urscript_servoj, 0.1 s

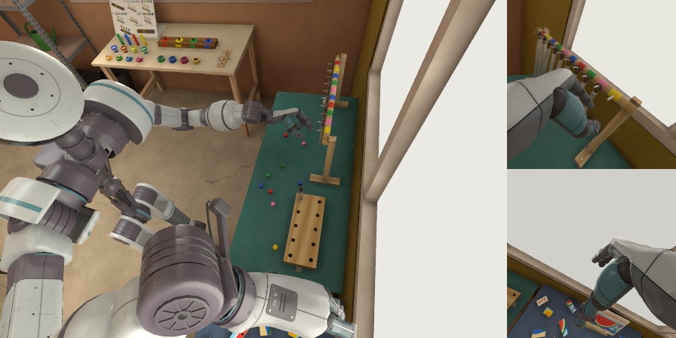R joints 112 49 -66 95 -105 96 -138, 709 -264 746, 0 0 -100, 100 0 0, 119, tips 21 -14 152, 30 130 154, 6 130 155. L joints -2 37 15 121 17 -52 92, 622 480 302, 73 -39 -56, -49 -87 -4, 17, tips 21 -32 153, 23 -84 155, 9 -54 93. Torso joints 560. Base. Camera 717 -313 1253, -24 50 -83, 96 26 -13
servoj([1.9533, 0.8585, -1.1563, 1.6563, -1.8321, 1.6775, -2.4149]) # right
rq_move(0) # right
set_thumb([0.021, -0.014, 0.152]) # right
set_index([0.030, 0.130, 0.154]) # right
set_middle([0.006, 0.130, 0.155]) # right
servoj([-0.0297, 0.6496, 0.2638, 2.1144, 0.2927, -0.9155, 1.6109]) # left
rq_move(220) # left
set_thumb([0.021, -0.032, 0.153]) # left
set_index([0.023, -0.084, 0.155]) # left
set_middle([0.009, -0.054, 0.093]) # left
set_torso([0.560])
set_base([0.000, 0.000, 0.0000])

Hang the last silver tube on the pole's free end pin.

servoj([1.9531, 0.8575, -1.1570, 1.6536, -1.8331, 1.6769, -2.4168]) # right
servoj([-0.0843, 0.8293, 0.1938, 2.0521, 0.5768, -0.7065, 1.4564]) # left
rq_move(219) # left
set_base([0.000, 0.000, -0.0001])
